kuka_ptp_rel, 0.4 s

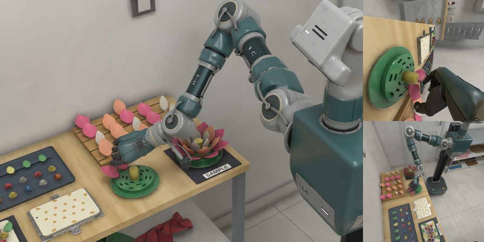R joints 31 110 -76 126 -12 -44 60, 366 -533 64, 21 -75 -63, 96 28 -1, 33, tips 15 14 125, 15 80 126, 7 44 74, -10 40 66, -21 39 59. Torso joints 662. Base. Camera 659 681 1035, -30 -76 -57, -91 40 -5

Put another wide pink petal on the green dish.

PTP_REL {A1 0.04, A2 3.55, A3 2.74, A4 1.43, A5 3.83, A6 2.26, A7 -1.91}
GRIP(33.5)
